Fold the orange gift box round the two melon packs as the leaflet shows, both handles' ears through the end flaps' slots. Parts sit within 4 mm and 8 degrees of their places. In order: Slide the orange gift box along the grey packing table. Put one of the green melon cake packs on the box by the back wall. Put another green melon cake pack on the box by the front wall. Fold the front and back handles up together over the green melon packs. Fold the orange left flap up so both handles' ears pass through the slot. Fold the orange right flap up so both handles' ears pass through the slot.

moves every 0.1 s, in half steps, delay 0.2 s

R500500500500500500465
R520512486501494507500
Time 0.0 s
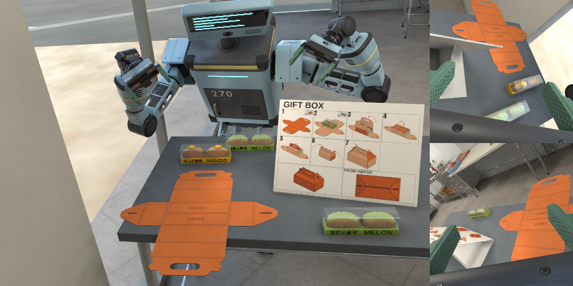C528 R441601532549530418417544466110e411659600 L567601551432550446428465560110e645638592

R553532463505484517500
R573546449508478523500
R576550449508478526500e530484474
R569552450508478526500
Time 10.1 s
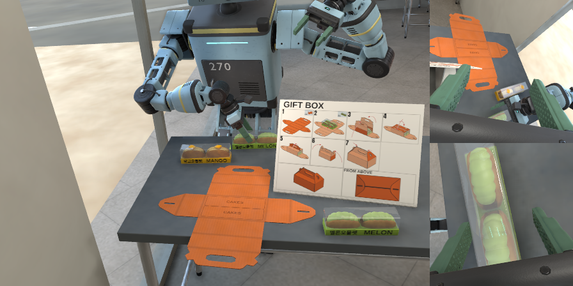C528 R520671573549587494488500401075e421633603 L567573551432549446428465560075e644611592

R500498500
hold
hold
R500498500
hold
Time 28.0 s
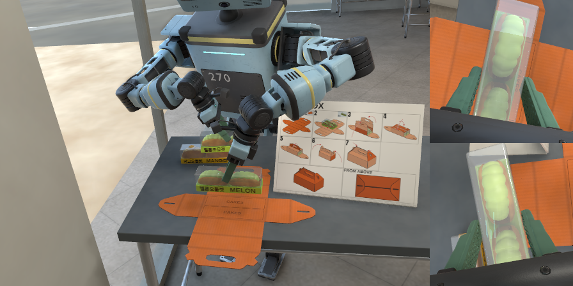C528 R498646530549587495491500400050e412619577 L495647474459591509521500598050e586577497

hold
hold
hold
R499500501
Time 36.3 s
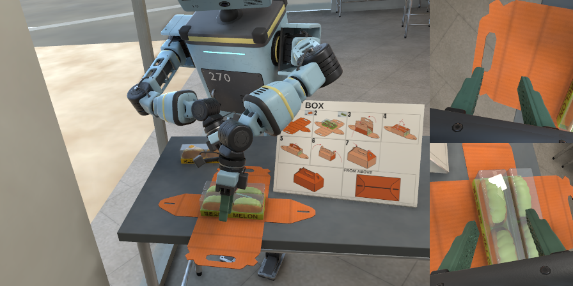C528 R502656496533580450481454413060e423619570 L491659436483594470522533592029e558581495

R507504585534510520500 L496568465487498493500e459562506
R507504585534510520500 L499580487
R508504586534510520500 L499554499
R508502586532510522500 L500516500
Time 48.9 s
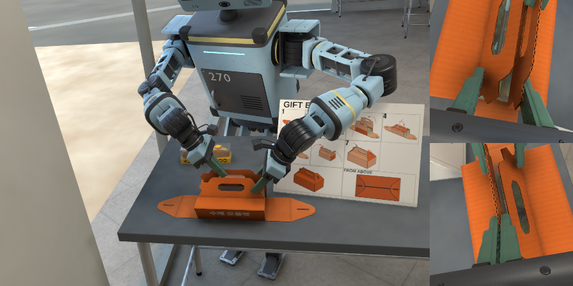C528 R493655484558581489481501402002e437613563 L514660476444582515518495598042e609593505

L499498499497500500500
hold
L500502500
hold
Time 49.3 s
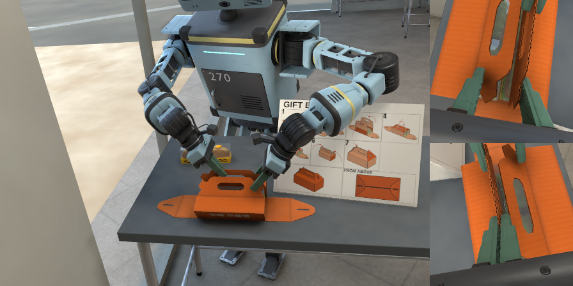C528 R492655484558581489481500402002e437613563 L514659476444582510519501598042e610592505

R500504497500502500515
hold
hold
R500500500
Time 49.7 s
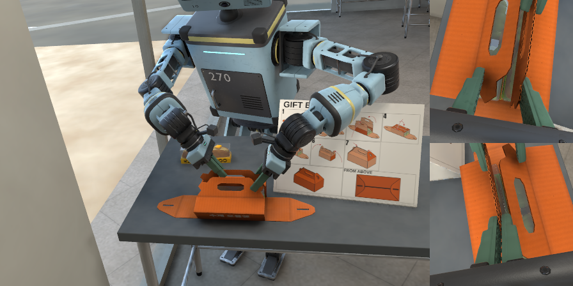C528 R492655484558581489481501402016e437613563 L514659476444582510519500598043e610592505

R497494500
R484466501499502499500
R466444502499502496500
R438458507499500493500
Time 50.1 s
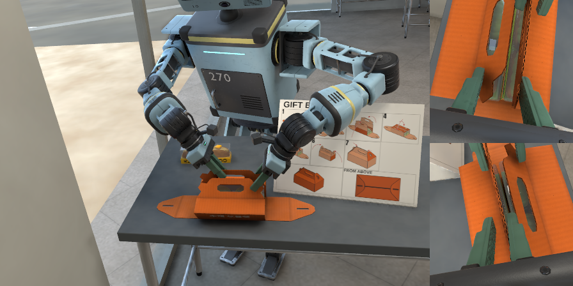C528 R491652484558580488480500402017e435612563 L514658476443582511519500598042e610592505

R418488513499500493500
R406504510500500494500
R408510508
R408516505501500501500
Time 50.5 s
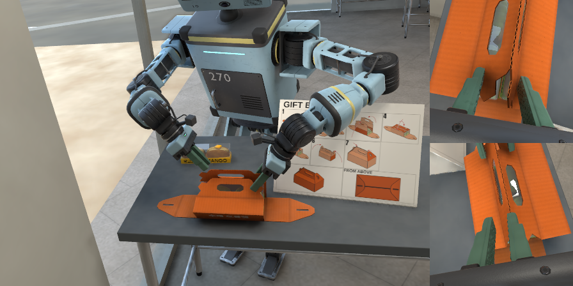C528 R475647486562578487480500402017e424612568 L514659476444582511519500598042e610592505

R416518506501500504500
R449512502500500503500
hold
hold
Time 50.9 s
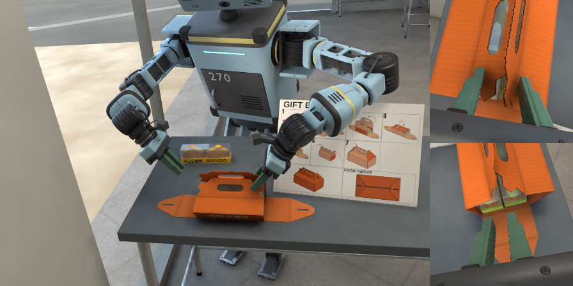C528 R458650487561578488480500402017e418611571 L514659476444582511519500598042e610592505

hold
R500500500
L501498501500500500490
L501490507500498500490
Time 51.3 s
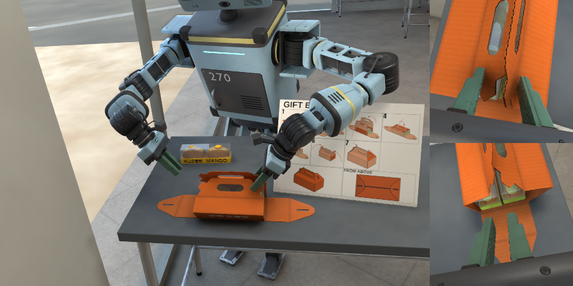C528 R458650487561578488480500402017e418611571 L514659476444582511519500598042e610592505

L500482511500498500490
L500488508500500500492
L499496501500500500500
hold
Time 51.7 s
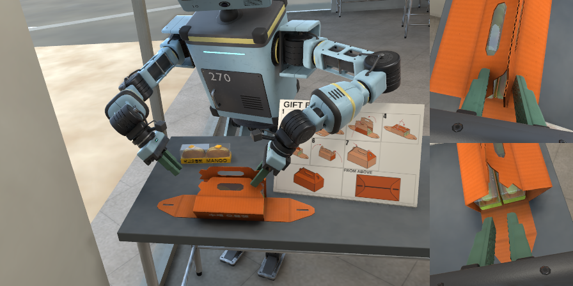C528 R458650487561579488480500402017e418611571 L514656478444582510518500598024e611591506

hold
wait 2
L499506499500500500540
L497512497500500500540
L499518499500500500540
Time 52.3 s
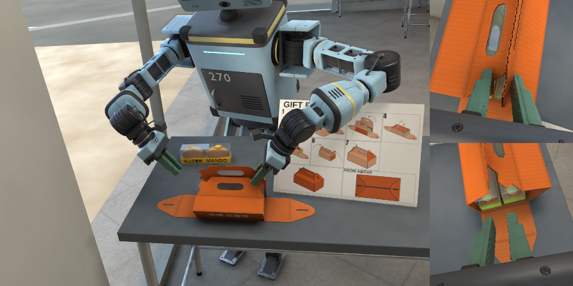C528 R458650487561579488480500402017e418611571 L514656477444582510518500598031e611591506

L501522499500500500540
L501526501500500500538
L501524501
L500516500
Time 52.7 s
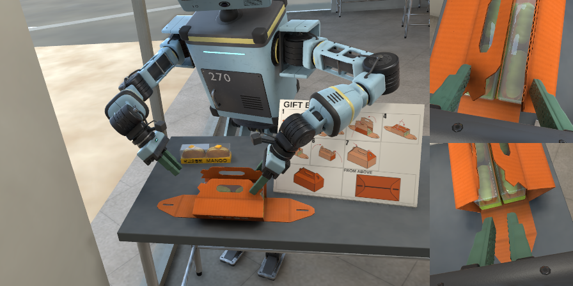C528 R458650487561579488480500402017e418611571 L514661477443582510518500598089e610593506

hold
hold
L501502501
L501500501497500500488
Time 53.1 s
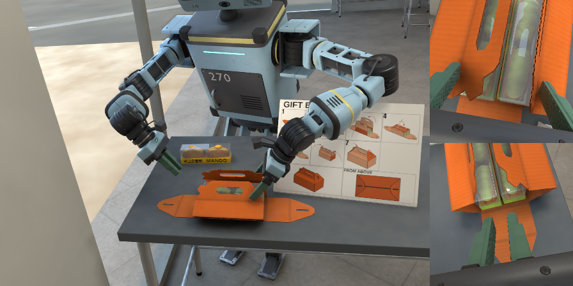C528 R458650487561579488480500402017e418611571 L514662477443582510518500598098e610594505

L501496501487500501500
L501490501476500504500
L501488501469500505500
L500488500470500507500
L499492501482500504500e510492507
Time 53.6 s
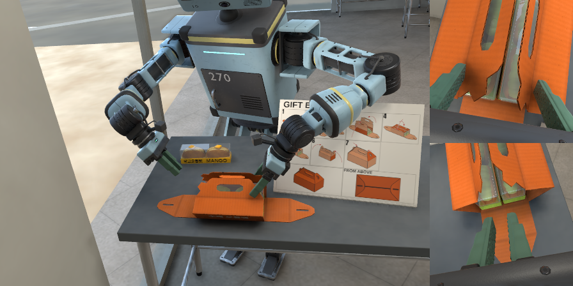C528 R458650487561578488480500402017e418611571 L514661477442581500517513598086e614592508

hold
L499500499
hold
hold
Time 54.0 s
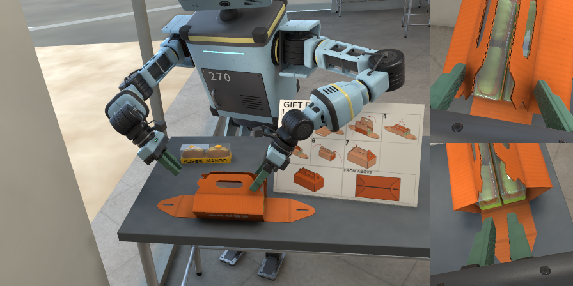C528 R458650487561579488480500402017e418611571 L514659477440580490517525595086e615591509

L499502501497500500460
L499502501493502501460
L499502501494502503463
L501502501499500501500
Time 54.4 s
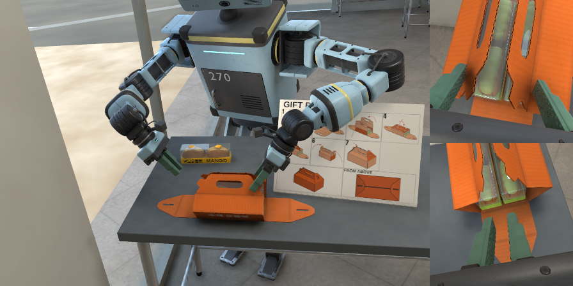C528 R458650487561579488480500402017e418611571 L514660477440579489517526595070e615592509

hold
hold
hold
hold
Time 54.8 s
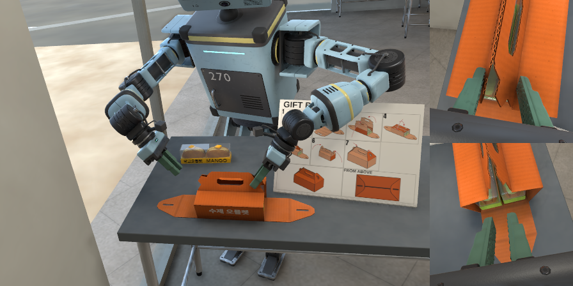C528 R458650487561579488480500402017e418611571 L514660477439578488517528594041e616592509

L501506499516500496490
L501510499531498492490
L501512499537500492490
L500510500535500494490
L500514500523500495490
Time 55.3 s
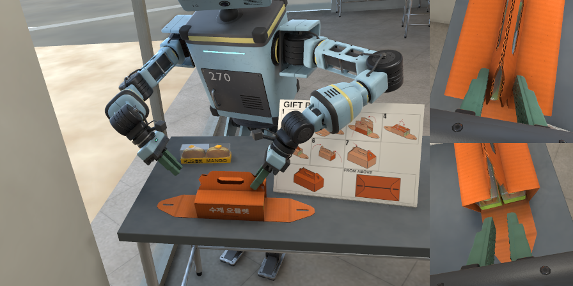C528 R458650487561579488480500402017e418611571 L514661477442581502518510598029e612592507

L500518500509500497490
L500520500501500499490
L501520501
L501514501500500500497
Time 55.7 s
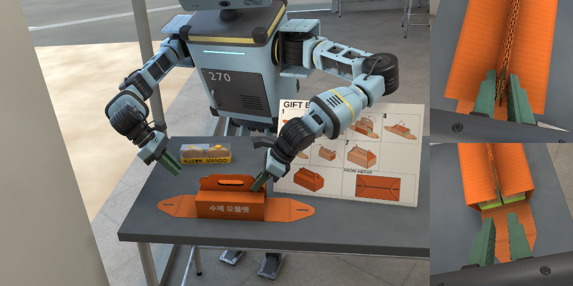C528 R458650487561579488480500402017e418611571 L514663477443582510518500598010e610593505

hold
L500506500501500499503
hold
hold
